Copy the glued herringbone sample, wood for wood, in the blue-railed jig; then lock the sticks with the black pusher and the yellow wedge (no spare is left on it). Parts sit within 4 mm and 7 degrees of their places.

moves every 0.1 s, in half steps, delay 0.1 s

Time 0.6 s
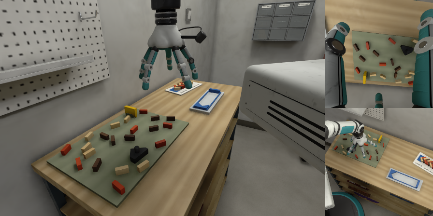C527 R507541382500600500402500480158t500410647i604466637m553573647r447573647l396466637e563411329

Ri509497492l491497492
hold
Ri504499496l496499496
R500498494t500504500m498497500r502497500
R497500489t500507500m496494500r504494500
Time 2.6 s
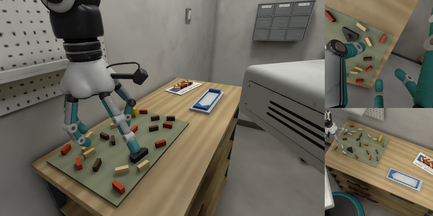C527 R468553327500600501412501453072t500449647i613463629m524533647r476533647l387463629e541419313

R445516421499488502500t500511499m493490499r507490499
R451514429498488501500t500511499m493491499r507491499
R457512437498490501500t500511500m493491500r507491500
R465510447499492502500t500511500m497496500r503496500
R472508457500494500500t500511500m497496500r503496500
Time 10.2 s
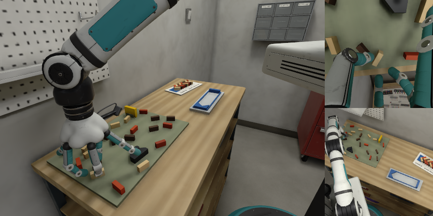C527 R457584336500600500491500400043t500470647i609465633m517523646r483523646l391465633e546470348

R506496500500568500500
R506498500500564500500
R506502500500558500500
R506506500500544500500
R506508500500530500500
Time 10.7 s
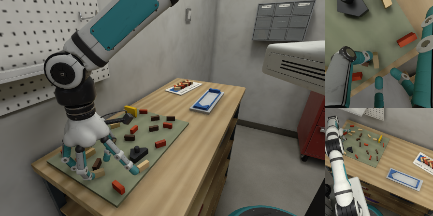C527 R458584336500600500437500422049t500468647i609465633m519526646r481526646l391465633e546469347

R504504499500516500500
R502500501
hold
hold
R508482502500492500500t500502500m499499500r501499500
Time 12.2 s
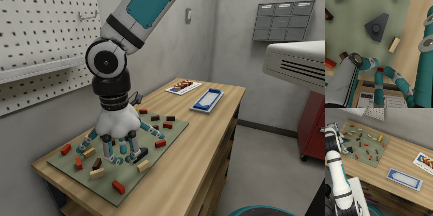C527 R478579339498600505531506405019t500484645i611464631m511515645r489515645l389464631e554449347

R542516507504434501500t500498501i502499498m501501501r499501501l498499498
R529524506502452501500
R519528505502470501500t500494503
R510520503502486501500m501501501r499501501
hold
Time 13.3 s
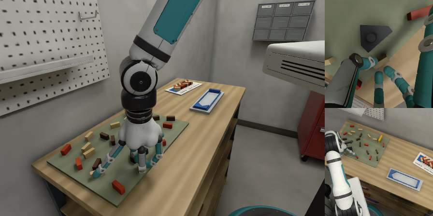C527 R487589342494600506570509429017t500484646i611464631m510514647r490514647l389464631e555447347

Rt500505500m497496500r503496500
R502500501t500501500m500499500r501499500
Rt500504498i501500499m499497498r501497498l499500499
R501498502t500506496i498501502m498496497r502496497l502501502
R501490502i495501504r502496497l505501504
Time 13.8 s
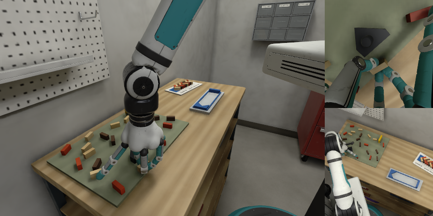C527 R488591343494600506570508429011t500486647i611464631m508511647r492511647l389464631e554448348

R502482501t500507496i494502505m497495497r503495497l506502505
R502470501
R505462503t500506497i495502504r502495498l505502504
R517452523500504500500
R531448546500508500500
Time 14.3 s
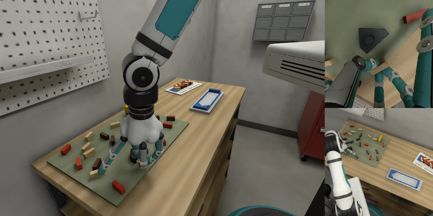C527 R488586343494600506570509429010t500487647i604466637m507511647r493511647l396466637e556444348

R549456573498510499500
R563472596499514498500
R569486606499516498500
R568492608499516498500
R570496608499516498500
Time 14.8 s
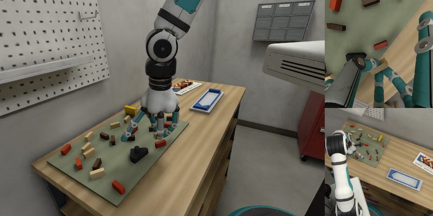C527 R501577363495600505561507421010t500487647i601467639m507511647r493511647l399467639e565431359

R571498606499516498500
R571500604499516498500
R571498606499516498500
R571498606499518498500
R571498606499518498500i499500501m498495498r502494497l501500501
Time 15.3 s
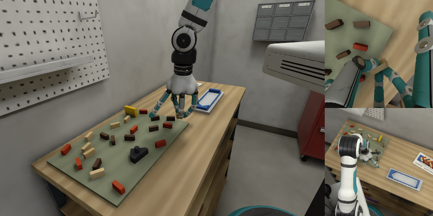C527 R520576393497600503549504413010t500487647i601467639m507511647r493511647l399467639e572426376

R571500604499516498500
R569500604499516498500i500499500l500499500
R569500606500516500500
R569504604500516500500
R566510594499514498500
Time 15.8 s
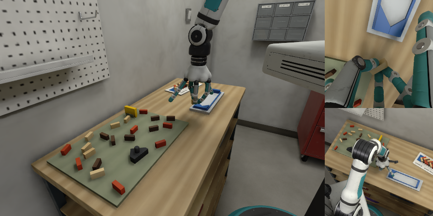C527 R539577422499600501535501406010t500487647i601467639m507511647r492510647l399467639e582425393

R556516584499512498500
R542524561501510498500
R527528536
R512518516502502501500m499494497
hold
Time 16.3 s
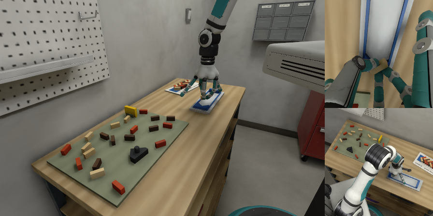C527 R552582441500600499525499403010t500487647i601466639m507511647r492510647l399466639e586430406

hold
hold
hold
hold
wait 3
R499516496502502501500
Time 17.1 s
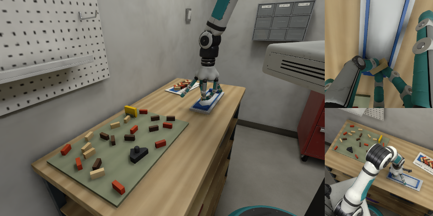C527 R552583442500600500525500403010t500487647i601466639m508510647r493510647l399466639e586431406

R498532493504504501500
R498532493
R499520498
R502508499
hold
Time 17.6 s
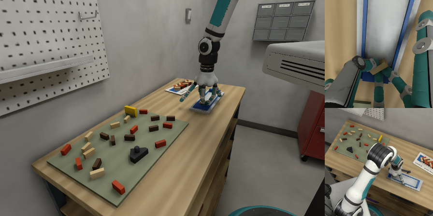C527 R551589441499600502523502403010t500487647i601466639m508510647r493510647l399466639e583435408

R502498499
hold
Rt500505497m499496498r501496498
Rt500502499m500499499r500499499
R502500499t500499500m500501500r500501500
hold
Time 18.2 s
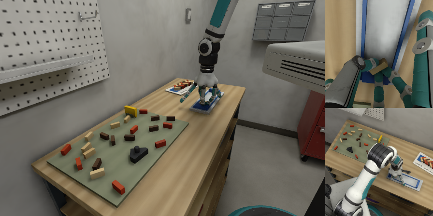C527 R551590441499600502523502403011t500486647i601466639m508510647r492511647l399466639e583435408

Rt500499500m501500500r499501500
Rt500499500m501501500
Rt500497500m503503500r498502500
R506496502t500496500i504499497m503504500r497504500l496499497
R510492503i506499495l494499495
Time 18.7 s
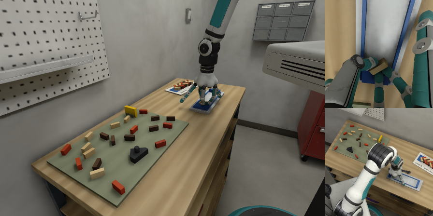C527 R551590441499600502523502403015t500484647i601466639m509512647r491512647l399466639e583435408

R510480503i508498493r498502500l492498493
R505466497i507498494l493498494
R486456474500506500500t500500499i507498494l493498494
R465454445500514500500
R444464416500520500500i506498494l494498494
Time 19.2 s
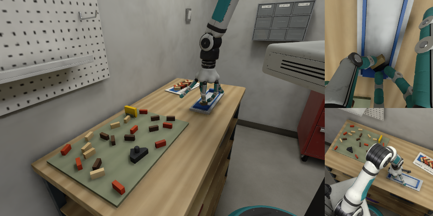C527 R551584440499600502521502402022t500481647i607465634m511515647r489515647l393465634e585430405

R430478398498524499500i504499496l496499496
R425490393498526499500
R425496393498528499500
R426498391498528501500
R424498390499526502500
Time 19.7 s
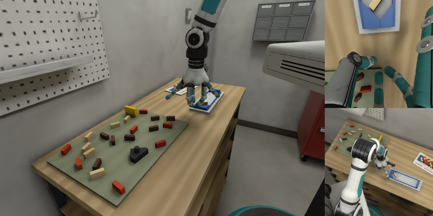C527 R533578414500600502499502400022t500481646i609465633m511515647r489515647l391465633e577427388

R424498390499526502500
R424498390498526501500
R424498390498528501500
R424498392498528501500
R425498393498526501500
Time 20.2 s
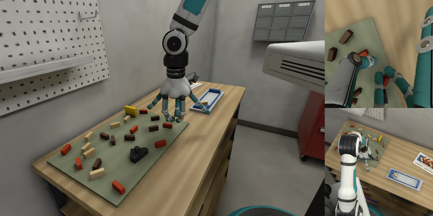C527 R512578384500600502474502404022t500481646i608465633m511515647r489515647l392465633e567431372

R425498393498526501500
R424498390498526501500
R425500393498526501500
R425502393498526501500
R425504395499526502500
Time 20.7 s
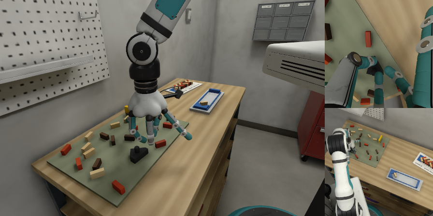C527 R490578355500600501450501413022t500481646i608465633m511515647r489515647l392465633e559439356

R430508400499526502500
R439516411498522501500
R457524437498516501500
R473528462499510502500
R488518482
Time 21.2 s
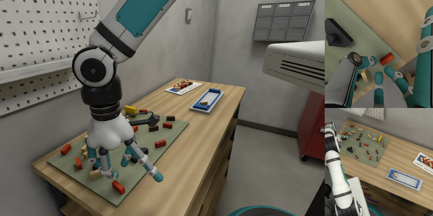C527 R473582330500600500433501426022t500481646i608465633m511515647r489515647l392465633e551455344

R499506496
hold
R501498502
R502502501t500501500i504498496m499498500r501499500l496498496
R510518494498494499500t500504500m497496500r503496500
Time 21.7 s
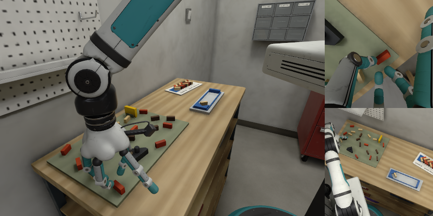C527 R471585327500600500432500427022t500481646i608465633m511515647r489515647l392465633e550458343

R515532490498488499500m497496500
R513526491500490500500t500504501m497495500r503496500
R507514496t500504501m496495500r503496500
Rt500505500m496495500r503496500
Rt500502499m499498499r501499499
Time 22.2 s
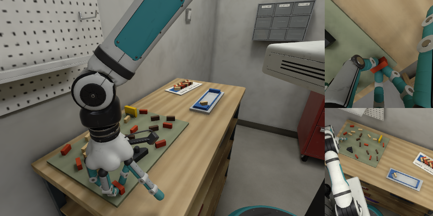C527 R473591325500600500436500423012t500485647i610464632m508511648r492511647l390464632e549461341

Rt500505497i502500498m498496497r502496497l498500498
Rt500507495i498501501m497494495r503495496l502501501
R502490501t500507496i496501503l504502503
R502480501i496501503m497494497l504501503
R502470501t500507497i498501501l502501501
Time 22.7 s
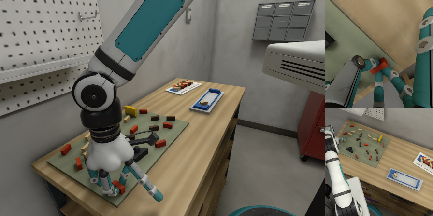C527 R473590325500600500436500423009t500486647i605466636m507510647r493510646l395466636e549461341

R505462505
R516452525500504500500
R533448548500506500500i503499498l497499498
R550456576500510500500
R563470598500514500500
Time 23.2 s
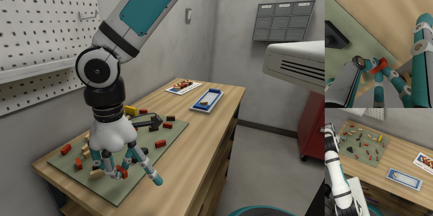C527 R476580330500600500435500424009t500486647i599468641m507510647r493510646l401468641e553450344

R568484608501516498500
R570492608501516498500
R570498608500516500500
R570498608500516500500
R570498608501516498500
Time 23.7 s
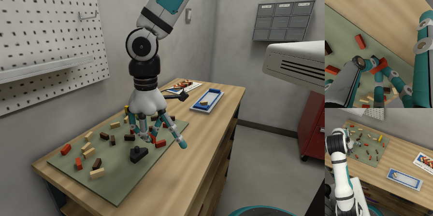C527 R494576358499600500424499435009t500486647i602467638m507510647r493510646l398467638e561436359

R570498608502516499500
R570498608502516499500
R571500606500516500500
R571500606500516500500
R570498608502516499500
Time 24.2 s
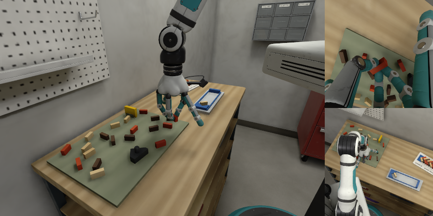C527 R513576388500600499415499447009t500486647i602467638m507510647r493510646l398467638e569429374

R570496608502516499500
R571498606502516501500
R571498606502516501500
R571500606501516498500
R568502608501516498500
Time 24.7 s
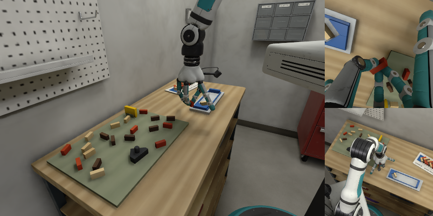C527 R532576417499600500408499460009t500486647i602467638m507510647r493510646l398467638e578426390

R567504605502516499500
R565508596502514501500
R558516584502512501500t500508496m497494496r502496498
R541524563502510499500
R527528538502506499500
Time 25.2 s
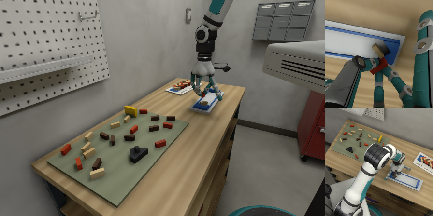C527 R549579445499600499404499473009t500486647i602467638m507510647r493510646l398467638e587429405

R512518516
R505506503
hold
hold
R501514496500504500500
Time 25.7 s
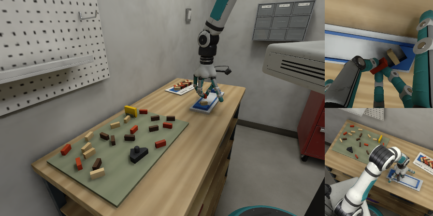C527 R552583450500600500403500476009t500486647i602467638m507510647r493510647l398467638e587433410

R499528496
R498528493500502500500
R498520491
R500510484
R502502478
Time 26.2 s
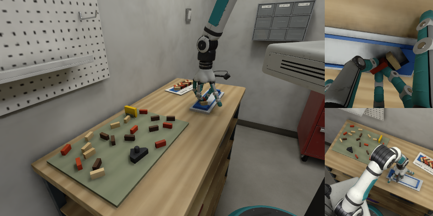C527 R552589449500600500403500478009t500486647i602467638m507510647r493510647l398467638e585437412

R499498479
R500498484
R504498486
R503498488
R502498492
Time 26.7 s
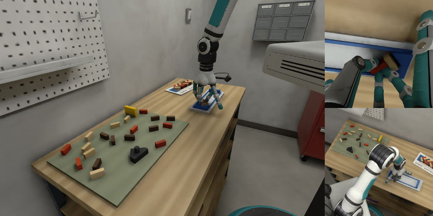C527 R552589444500600500403500478009t500486647i602467638m507510647r493510647l398467638e584436410

hold
Rm498493497r501495498
R502498499
Rt500506497m498495498r501496499
R502500499t500502499m499498499r501499499
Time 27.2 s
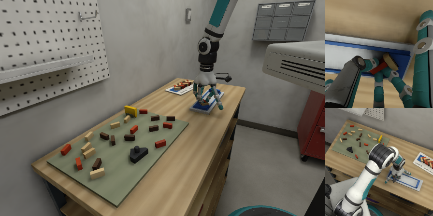C527 R552589444500600500403500478009t500486647i602467638m507510647r492510647l398467638e583436410

Rt500499500m500500499r500500499
R502500499m500501500r500501500
Rm501501500r499501500
Rt500499500m501501500r499501500
R502498501t500497500m502502500r498503500
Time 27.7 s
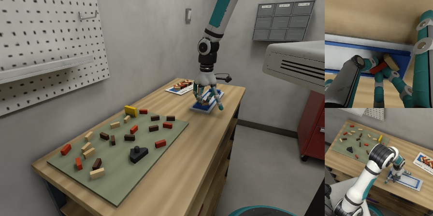C527 R552590444500600500403500478012t500485648i602467638m507511647r492511647l398467638e583436410

R501496502t500495499i503499497m504505499r497504499l497499497
R503492505t500497499i506498495m503504499r497503500l494498495
R502480507i508497493l492497493
R498464501
R479456480500502500500i505498496l495498496
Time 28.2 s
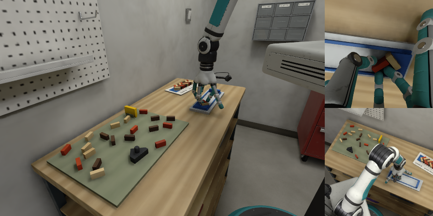C527 R552588445500600500403500478022t500480647i605466636m511515646r489515646l395466636e584435410

R456456455500504500500t500501500i504499497l496499497
R431468432500506500500i504499497l496499497
R415480415500508500500i504499496l496499496
R409490407500508500500
R409494407499508502500
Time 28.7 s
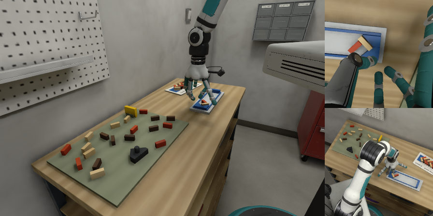C527 R537579431500600501402500482022t500481647i611464631m511516646r489515647l389464631e580430398

R411496408498508501500
R411498409498506501500
R409498409499506502500
R409498407499508502500
R409498407498508501500
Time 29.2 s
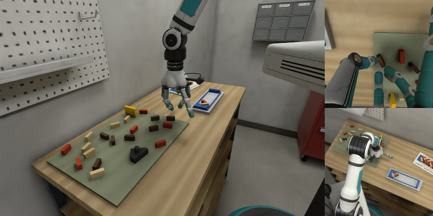C527 R512578407500600501401500489022t500481647i613463629m511516646r489515647l387464629e568433384

R409498407498508501500
R409498409499508502500
R409498409499508502500
R411498409499506502500
R411498409499506502500
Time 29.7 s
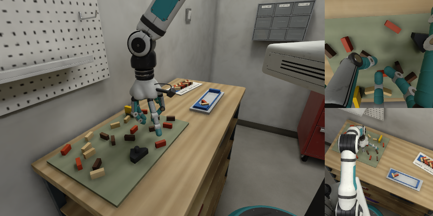C527 R487578382500600500400500497022t500481647i613463629m511516646r489515647l387464629e557443370

R409500409499508502500
R411504409500508500500
R417510415500508500500
R427516424498506501500
R448524447
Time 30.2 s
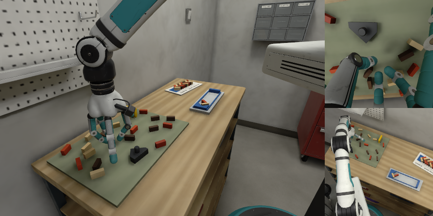C527 R462580357501600501400501504022t500481647i613463629m511516646r489515647l387464629e548461358

R469528469499502502500
R487518486
R497506497
hold
R504498501
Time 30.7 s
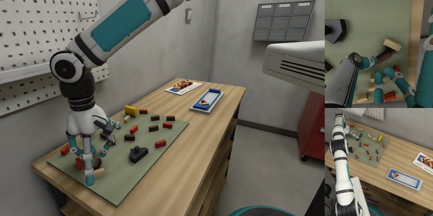C527 R453585349501600500400501506022t500481647i613463629m511516646r489515647l387464629e544475354

hold
R502500499t500502500m500499500r501499500
R501516488t500505500m498496500r503496500
R501532480499498502500t500505500
R503530482t500505500m497496500r503496500
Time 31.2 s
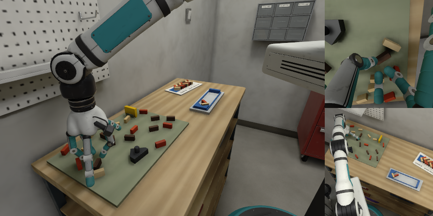C527 R453586348500600500400500506019t500484647i613463629m511515646r489514647l387464629e544476353

R503514490t500505500m497496500r504496500
R502502499500500500500t500501499m499500500r501499499
R504500501t500504497i498501502m499497498r502496497l502501502
Rt500506496i494502505m498496497r502495496l506502505
hold
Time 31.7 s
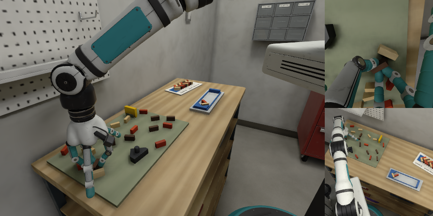C527 R453591345500600500400500505012t500487647i613464629m508512647r492511647l387464629e543479352

R504490501t500506497i494502505l506502505
R502480501i494502505m499496498r501496498l506502505
R502470501i494502505l506502505
R505460503500498500500i494502504r501495498l506502504
R522450518500490500500i494502504l507502504
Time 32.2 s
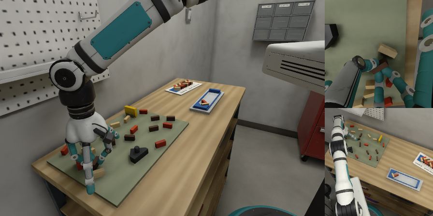C527 R453588345500600500400500505010t500487647i603467637m508511646r493511646l397467637e544477352

R543446539500480500500i494502504l506502504
R568456564500468500500i494502504l506501503
R583472583500460500500
R592484589501454498500
R594492590501454498500
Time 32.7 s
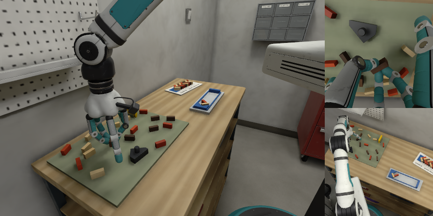C527 R466577358499600500402499483010t500487647i595469643m508511646r492511646l406469643e550454359

R594496590501454498500
R594498590501454498500
R594498590500452500500m500496498r500495498
R594498590500452500500
R594498590502454499500
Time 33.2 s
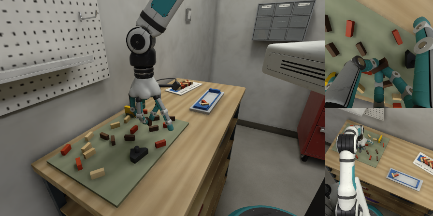C527 R491576383499600499419499442010t500487647i594470643m508511646r492511646l407469643e561438371

R592498589502454499500
R592498589502454499500
R594498590501454498500
R594498588500452500500
R594498588502452501500
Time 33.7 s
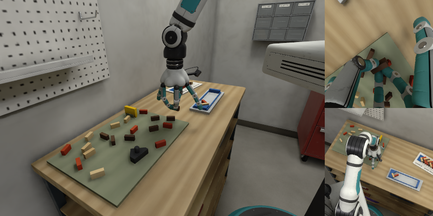C527 R516576407500600500451500413010t500487647i594470643m508511646r492511646l407469643e571430384

R594500588502454499500
R592500589502454499500
R592500589501452498500t500507497m501495499
R592502587500454500500
R586510579502458501500
